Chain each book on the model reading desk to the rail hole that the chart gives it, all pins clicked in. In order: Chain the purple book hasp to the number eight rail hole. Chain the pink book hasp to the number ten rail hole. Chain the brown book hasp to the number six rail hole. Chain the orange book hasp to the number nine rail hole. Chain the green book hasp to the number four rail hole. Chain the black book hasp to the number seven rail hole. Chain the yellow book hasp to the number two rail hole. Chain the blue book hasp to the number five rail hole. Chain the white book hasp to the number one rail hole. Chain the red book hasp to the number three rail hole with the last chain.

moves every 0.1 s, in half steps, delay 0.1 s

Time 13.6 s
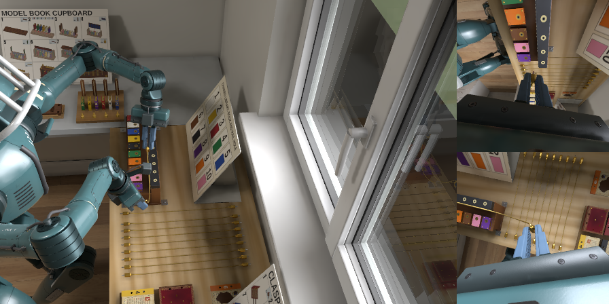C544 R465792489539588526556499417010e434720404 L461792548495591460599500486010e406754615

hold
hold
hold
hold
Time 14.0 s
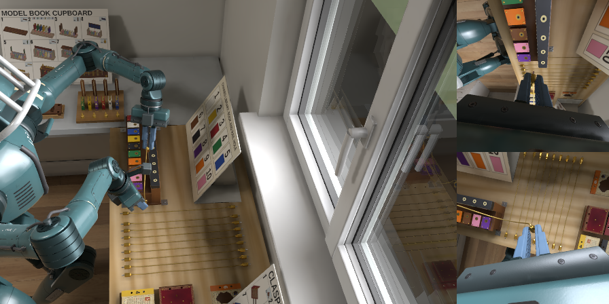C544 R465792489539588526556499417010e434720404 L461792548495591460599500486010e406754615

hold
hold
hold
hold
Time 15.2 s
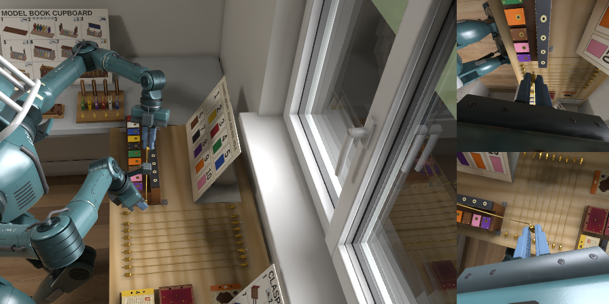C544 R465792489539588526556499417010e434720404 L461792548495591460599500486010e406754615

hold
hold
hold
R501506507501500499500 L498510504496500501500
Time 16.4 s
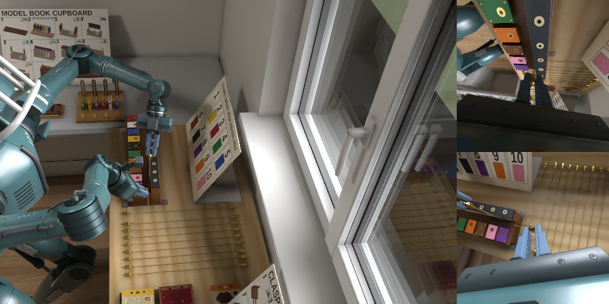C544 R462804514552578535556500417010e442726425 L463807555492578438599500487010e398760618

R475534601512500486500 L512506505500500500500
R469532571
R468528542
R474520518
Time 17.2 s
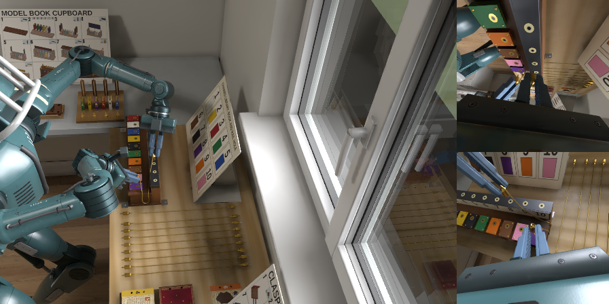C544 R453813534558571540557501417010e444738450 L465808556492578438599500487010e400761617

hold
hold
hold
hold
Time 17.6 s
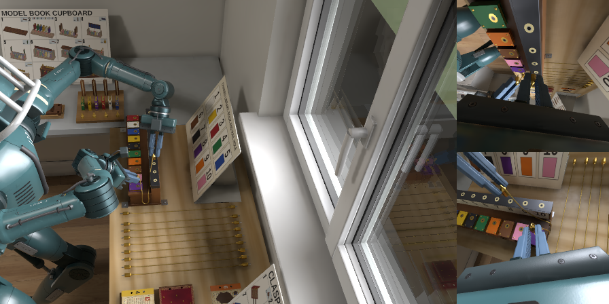C544 R453813534558571540557501417010e444738450 L465808556492578438599500487010e400761617

hold
hold
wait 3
R503512497 L500512503497500500500
R504524496 L500522506496500501500
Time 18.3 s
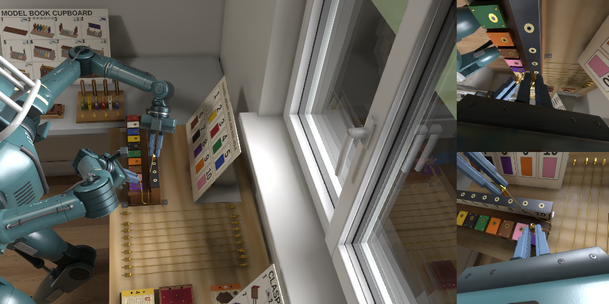C544 R453813534558571540557501418010e444738450 L465808556492578438599500487010e400761617

R503524497 L500522506
R501514499 L500516503
R500512500 L500514500
R500516500 L500516500
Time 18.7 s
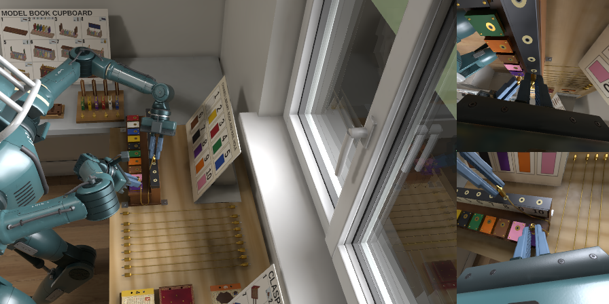C544 R454817533558571540557501418010e444741450 L465812557491577436599500487010e400762617

R500520500 L500520500500500500500
R500524500 L500524500
R500522500 L500522500
R501518499497500503500
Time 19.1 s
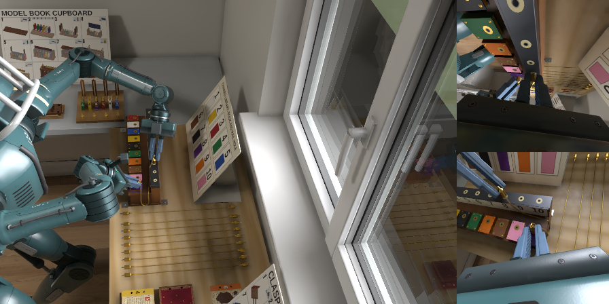C544 R454819533559570541556501417010e444743451 L465814557492576436599499487010e400763617

hold
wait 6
R500508497 L500506500
R500504497497500503510 L500504500503500500510
R501502499497500503507 L500502500503500500507
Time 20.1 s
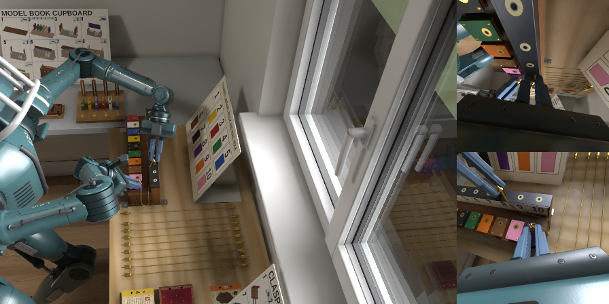C544 R454820533559570541557501418011e444743451 L465815557492576436599500487010e400763617

hold
R500500500
R497498500 L499500501
R495492497 L500492506
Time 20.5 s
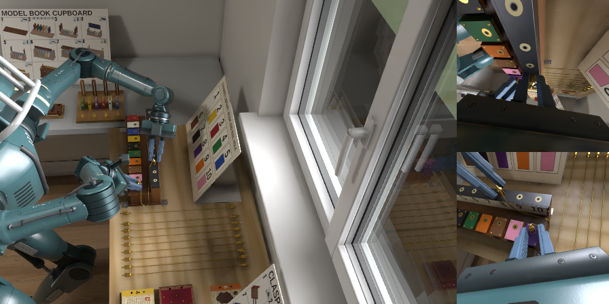C544 R454820533558571540557500418020e444743451 L465815557492577437599500487017e400763617

R493482493499500501500 L502480509
R491466478497502508500 L508464506504504496500e503486500
R495450461492506521500 L514450498512512489500e513480496
R505442439485510537500 L527440479521522478500e535478488
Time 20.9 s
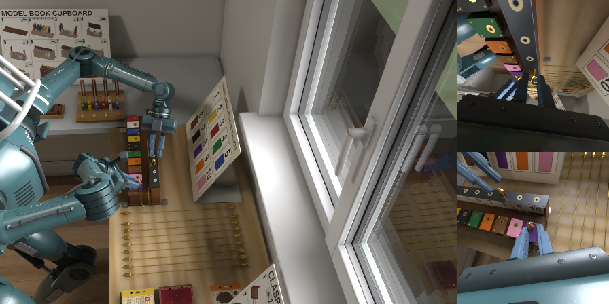C544 R453815530555574538556501417017e444739448 L466809558492578438599498485017e400762617

R513438424479512551500 L537436461531530469500e554476479
R519436413476512560500e496472447 L545434449537536464500e567470467
R519440405475512565500e500494419 L548434443539538462500e573464459
R519462392477512567500 L551440443539538462500
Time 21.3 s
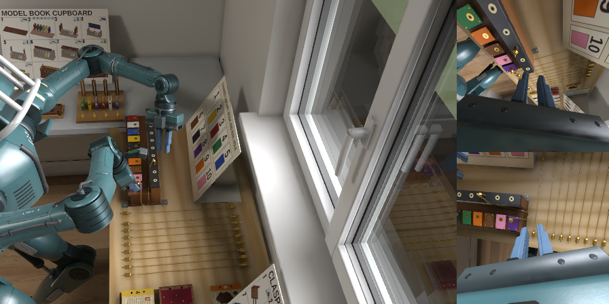C544 R456802514527594520546506411017e444729433 L474796550499591459590483461017e410756613

R521484376475514565500 L551448443540538461500
R521502368474514561500 L554464441539538460500
R520514361476512560500 L557486441537538461500
R522522360476512560500 L560504441537538464500
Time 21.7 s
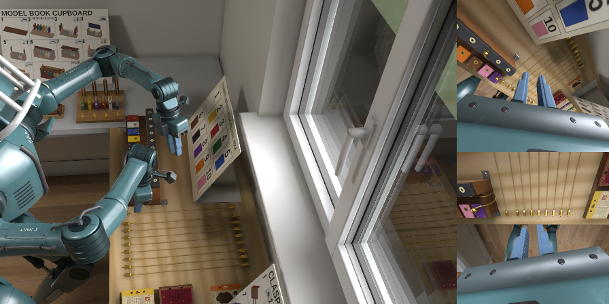C544 R460799488484599503533509406017e444735417 L485786537518597484569476431017e424749602

R521532371476512557500e504544475 L561510440537538464500
R514556402479512551500e510552499 L561512437536536462500
R508584434481510544500 L561512437536536462500e540486437
R502608466482508537500 L560512441536536462500e534488440
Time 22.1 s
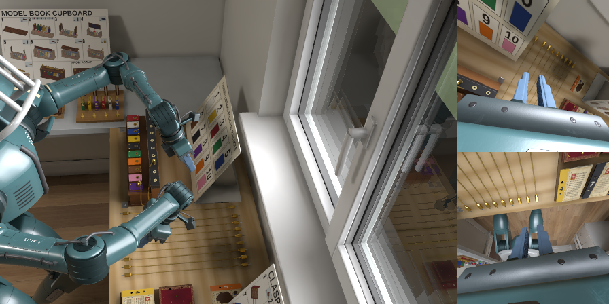C544 R463808464447585493522505403017e445745411 L498788524542591502541483410017e435745588

R498616489486506529500 L555510445533534465500
R496596498490504519500 L542508457525526474500
R496564498494502511500 L527504470515516484500
R499530499 L512502486506508492500
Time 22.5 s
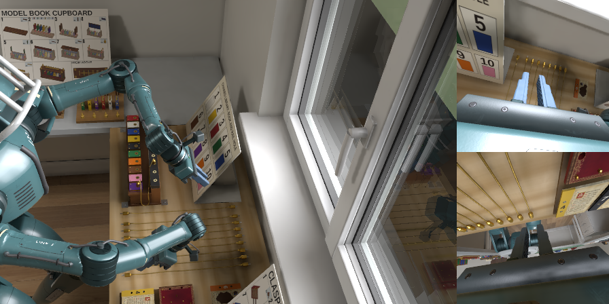C544 R463828461431572488518501402017e448762420 L509790514561578510518498402017e442744576

R500510500499500501500
hold
hold
R496504498
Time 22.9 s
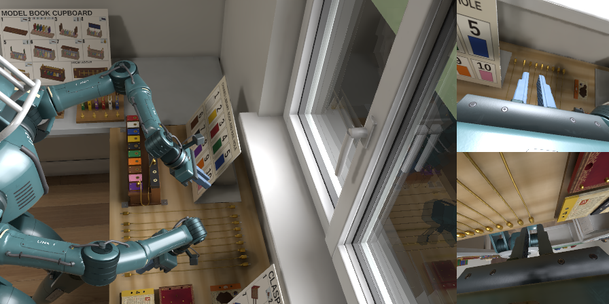C544 R463831461430571488517500402017e448765422 L510790513563577509516499401017e443744575

R492510497
R485518498
R479524497500502500500
R475528496
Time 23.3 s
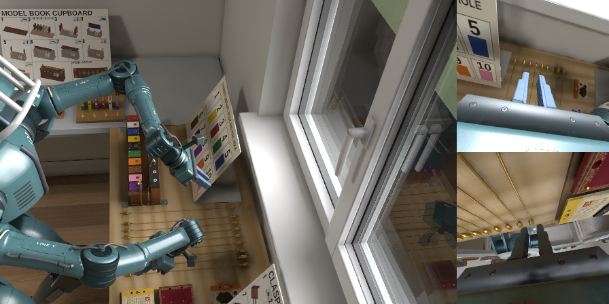C544 R460833461431571488517500402017e448766421 L510790513563577509516499401017e442744575

R475528496
R482520498
R489512499
R494506500
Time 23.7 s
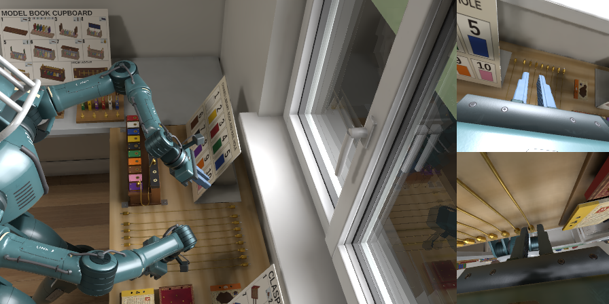C544 R456838460430571488517500401017e447768418 L510790513563577509516499401017e442744575

R497502500500500500483
hold
hold
hold
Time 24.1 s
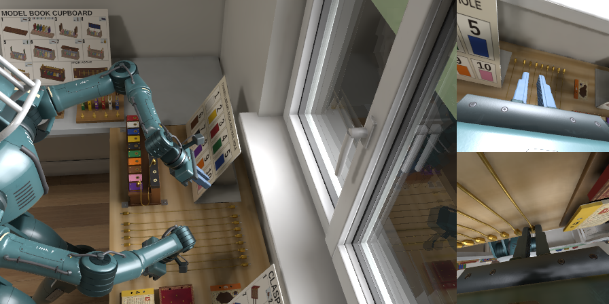C544 R455839460430571488516500401011e447768417 L510790513563577509516499401017e442744575

hold
R500494500
R499488499502498496500
R494476500505494485500
R487468501509490471500e493440450 L500502497
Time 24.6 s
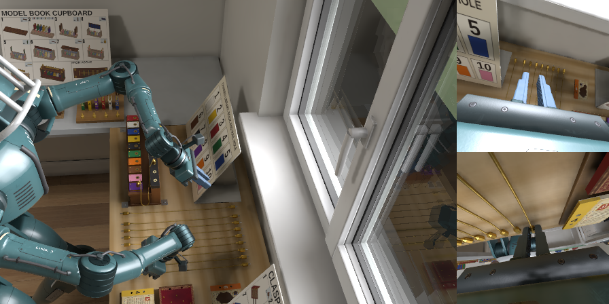C544 R455837460432573488518500402010e447767416 L510790513563577509516499401017e442744575

R479464500514486455500 L501508486501500499500
R473464500518482446500 L502518469
R470462503522478440500 L503532441500500497500
R469458504522478437500 L507544415
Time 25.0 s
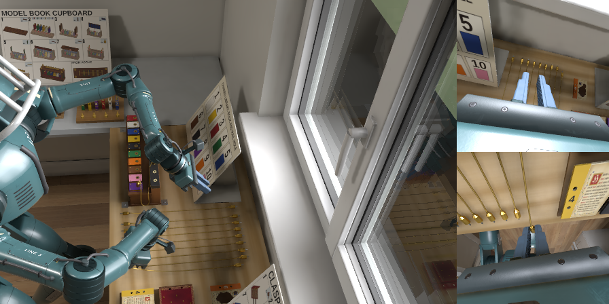C544 R450830460462592491530503405010e444754403 L510793508564576510516499401017e444745572

R470458505522478437500 L507554400502500496500
R471460504520478442500 L507558394500500494500
R477466504517484456500 L507560391500502494500
R486476505511490471500 L509560393500502494500e506536390
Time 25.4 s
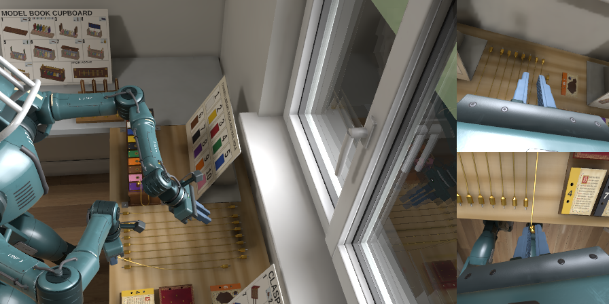C544 R444821461506600504545501411010e436742390 L512804487566574510516499401017e449751554

R493488504505494485500e492492491 L506564405502502493500e497536398
Re499496499 L505570425502502490500
L506582459501502486500
L505588490502502482500
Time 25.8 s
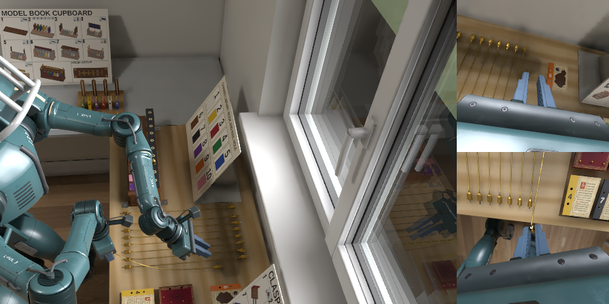C544 R443818462516598508549499413010e433740387 L513818469570570511515500401017e449760533

L502574509502502485500
L501550510501502489500
L501524507
hold
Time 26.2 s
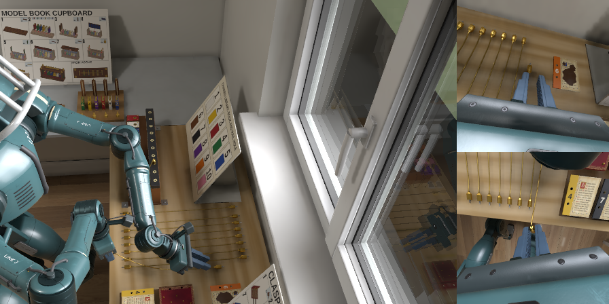C544 R443818462516598508549499413010e433740387 L514832470577563511514500401017e448769530

L500500500
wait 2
L504502502
L510504505
L518508508501498499500
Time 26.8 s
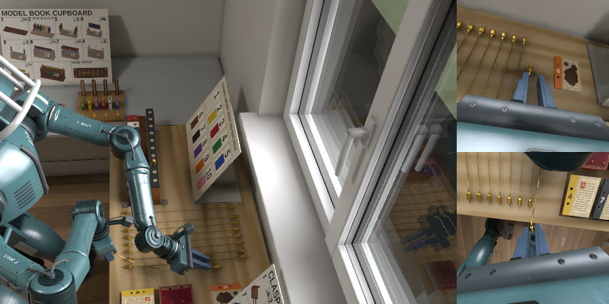C544 R443818462516598508549499413010e433740387 L514833471577563511514500401017e447770530

L525512513
L528518510
L526520508
L520516504
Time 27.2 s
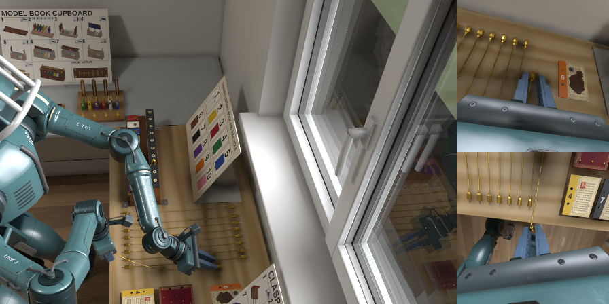C544 R443818462516598508549499413010e433740387 L519836473577563512515500401017e447772529

L514512504
hold
L503502500500500500483
hold
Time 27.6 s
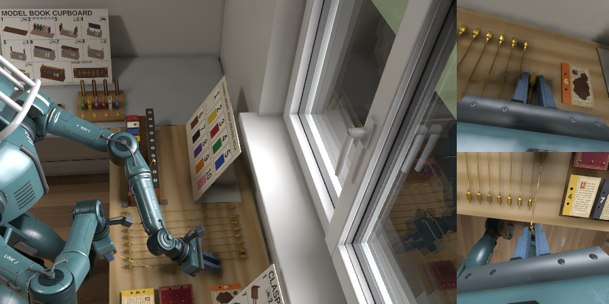C544 R443818462516598508549499413010e433740387 L522838474577562512515500401017e446774527

hold
hold
hold
L496492501
L491484502499498501500
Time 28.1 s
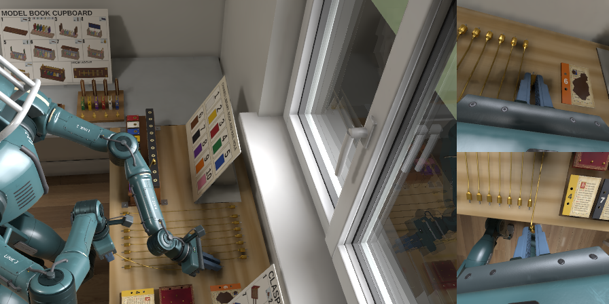C544 R443818462516598508549499413010e433740387 L522838473577563512515500401010e446774527

R504496502501500499500 L479466516491490508500
R510492502503498497500 L466450534483482518500
R518482505503498495500 L449432554473470527500e519448577
R526474508505498490500 L438424569467462535500e512448594
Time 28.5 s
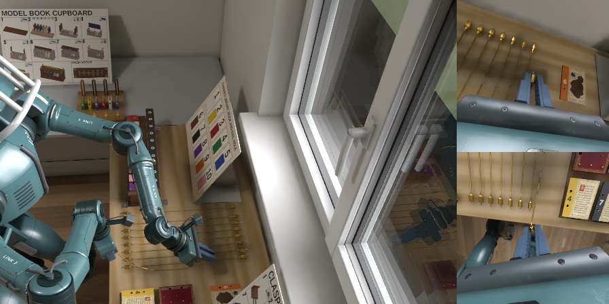C544 R444817462517598509549500413010e433740386 L516830478571570513524494403010e448769534

R532468512506496489500 L431418576463458539500e503454605
R535468512506496489500 L428420578461456540500e494464605
R535468512508496490500 L424428579460454542500e484476608
R535466512506496489500 L422436581460454542500
